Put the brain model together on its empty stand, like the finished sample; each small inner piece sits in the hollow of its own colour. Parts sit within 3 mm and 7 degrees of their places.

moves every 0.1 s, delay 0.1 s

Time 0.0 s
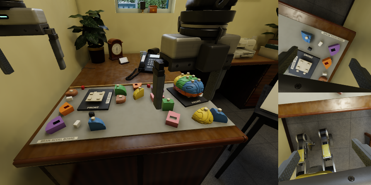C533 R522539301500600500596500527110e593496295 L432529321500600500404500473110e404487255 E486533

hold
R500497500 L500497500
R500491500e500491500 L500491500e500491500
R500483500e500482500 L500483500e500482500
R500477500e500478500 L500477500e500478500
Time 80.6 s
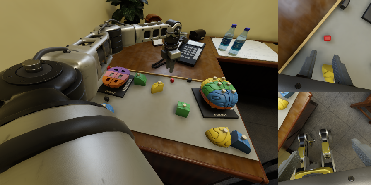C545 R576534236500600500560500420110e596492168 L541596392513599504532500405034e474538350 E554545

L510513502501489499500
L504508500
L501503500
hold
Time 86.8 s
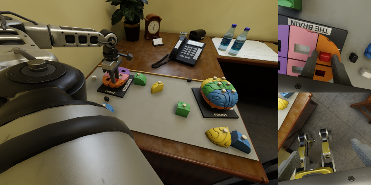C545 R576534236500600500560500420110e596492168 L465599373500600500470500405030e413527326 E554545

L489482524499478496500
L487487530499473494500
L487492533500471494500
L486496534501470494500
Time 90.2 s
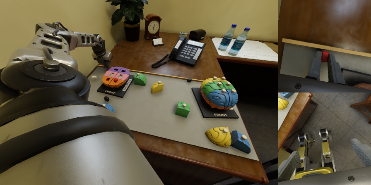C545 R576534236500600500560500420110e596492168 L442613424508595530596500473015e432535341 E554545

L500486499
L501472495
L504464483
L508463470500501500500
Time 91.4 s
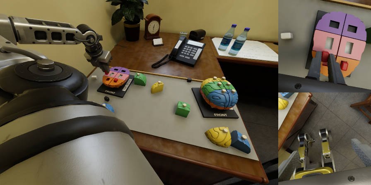C545 R576534236500600500560500420110e596492168 L453592380509595531596500471015e404518312 E554545

L502510491499501500500
L501505497
hold
L500500500
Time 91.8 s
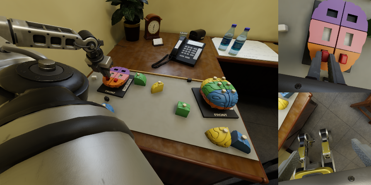C545 R576534236500600500560500420110e596492168 L454595377509595530595500470015e403517310 E554545

hold
L500501500
L500504500
L500505500
L500505500
L500505500
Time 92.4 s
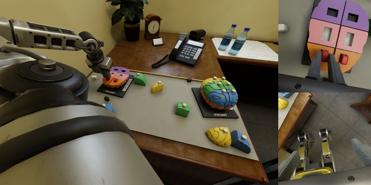C545 R576534236500600500560500420110e596492168 L454597377510595530595500470015e404517311 E554545

L500505500
L500505500
L500505500
hold
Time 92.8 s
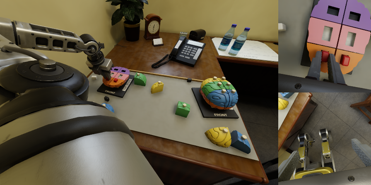C545 R576534236500600500560500420110e596492168 L454599377509595530595500470015e404517312 E554545

hold
L499501500500500500510
L499501500500500500509
hold
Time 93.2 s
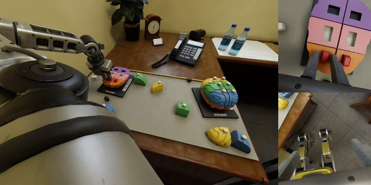C545 R576534236500600500560500420110e596492168 L454600377510595530595500470025e404517312 E554545

hold
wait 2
L500489498499500500500
L498479493498501501500
L489480475494505502500e490492478
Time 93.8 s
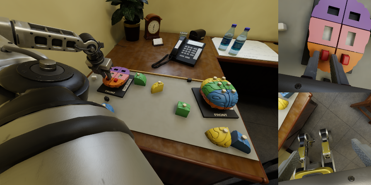C545 R576534236500600500560500420110e596492168 L454596376509595529595500470024e404517311 E554545

L481487456490509504500e488490470
L476496446487511506500e489487468
L475506443486511507506e493485471
L478515450488509506500e496488478
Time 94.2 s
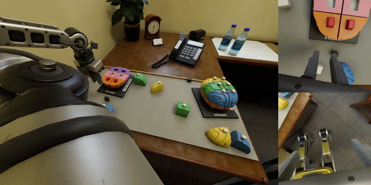C545 R576535236500600500560500420110e596492168 L446592357505599513590501457026e400513300 E554545

L483519461490507505500e498494488
L489519476494505503500
L495516489497503502500
L499509496
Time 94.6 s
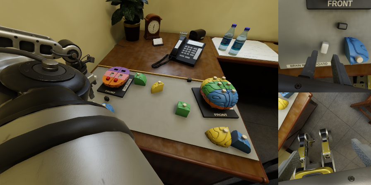C545 R576534236500600500560500420110e596492168 L439600342500600501586500449030e399509293 E554545

L500503499
hold
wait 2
L500502500
L500509500
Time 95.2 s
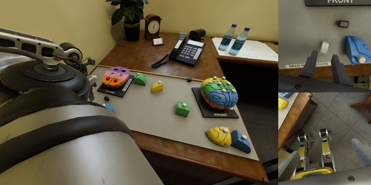C545 R576534236500600500560500420110e596492168 L439601341500600500586500448030e399509294 E554545

L500518500
L500522500
L500522500
L500518500
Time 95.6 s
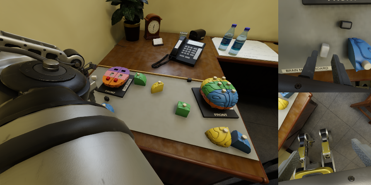C545 R576534236500600500560500420110e596492168 L439608341500600500586500448030e400511298 E554545

L499513500
L500507500
hold
hold
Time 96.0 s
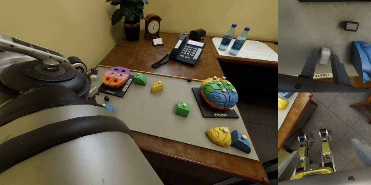C545 R576534236500600500560500420110e596492168 L439614342500600500586500448030e401513302 E554545

L500499500500500500470
Le497503496
L500500500
hold
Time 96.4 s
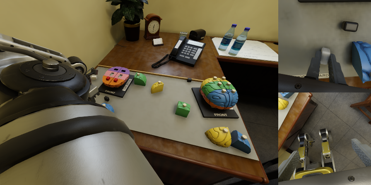C545 R576534236500600500560500420110e596492168 L439614342500600500586500448017e400513301 E554545

hold
hold
L500488500
L501475502
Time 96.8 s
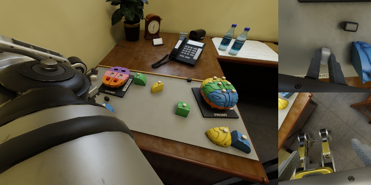C545 R576534236500600500560500420110e596492168 L439613342500600500586500448017e400514301 E554545

L504464511500498500500
L508458523500496500500
L513462535500495500500
L518470543500494500500e508509527
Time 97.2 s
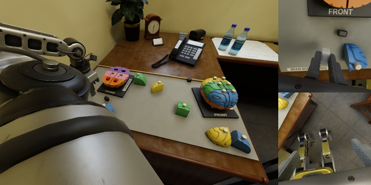C545 R576534236500600500560500420110e596492168 L442597349500600501588501452017e400510298 E554545

L520479549499493500500e513514537
L521486553500492500500e518518542
L521495553500492500500
L520502551501493500500
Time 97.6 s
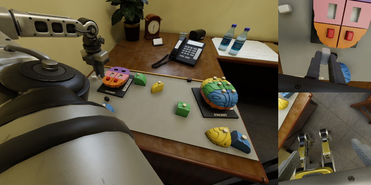C545 R576535236500600500560500420110e596492168 L450589371500600500592500462017e405516313 E554545

L517510542501494500500
L513515532501495500500
L507516519
L502514509501499501500
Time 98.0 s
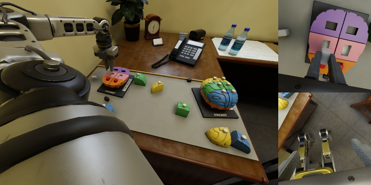C545 R576535236500600500560500420110e596492168 L456593387500600499595500470017e416523328 E554545

L500508503
hold
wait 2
L500501500
L500502500
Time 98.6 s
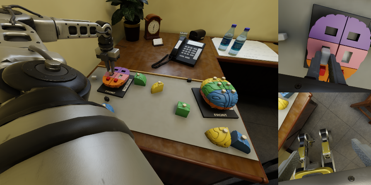C545 R576535236500600500560500420110e596492168 L457596389499600500595501470017e418525330 E554545

L500504500
L500505500
L500505500
L499505500
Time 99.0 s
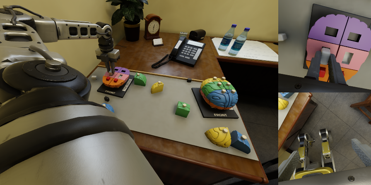C545 R576535236500600500560500420110e596492168 L457598389499600500595501470017e418525331 E554545

L500505500
L500505500
L500504500
L500502500
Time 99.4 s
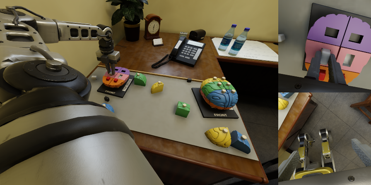C545 R576535236500600500560500420110e596492168 L457600389499600500595501470017e418525331 E554545

hold
hold
L500501500500500499510
L500501500500500499509
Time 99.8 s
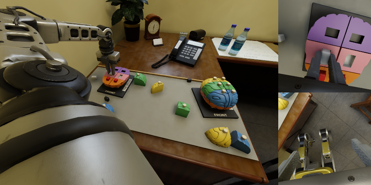C545 R576535236500600500560500420110e596492168 L457600389499600500595501470019e418525331 E554545

hold
hold
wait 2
L499489500
L495480501500498500500
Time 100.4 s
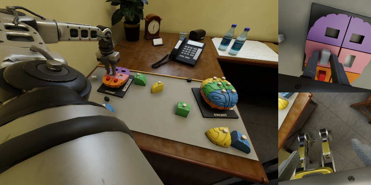C545 R576535236500600500560500420110e596492168 L456600388500600500595500470026e418525331 E554545

L478480506500494500500
L461486511500489500500
L450495514500486500500
L447505515500486500516
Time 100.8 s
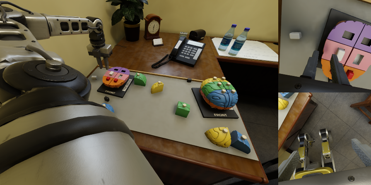C545 R576535236500600500560500420110e596492168 L444593392500600500598500482026e415523328 E554545

L455513513500488500500e499506500
L466518509500491501500e502507503
L480518506500495500500
L491515503500497500500
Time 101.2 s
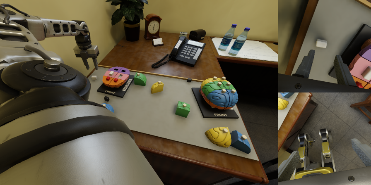C545 R576534236500600500560500420110e596492168 L427598396500600500600500498042e415523328 E554545

L497508501
hold
hold
hold
hold
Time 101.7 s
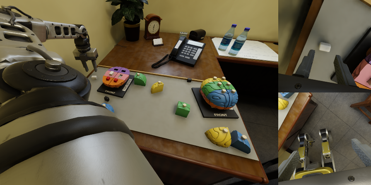C545 R576534236500600500560500420110e596492168 L425601397500600500600500500042e416524329 E554545

L500502500
L500509500
L500518501
L501522501
L500522500
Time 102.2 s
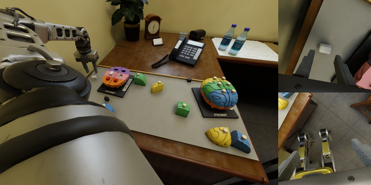C545 R576534236500600500560500420110e596492168 L425605397500600500600500500042e417525330 E554545

L500518500
L499513500
L500507500
hold
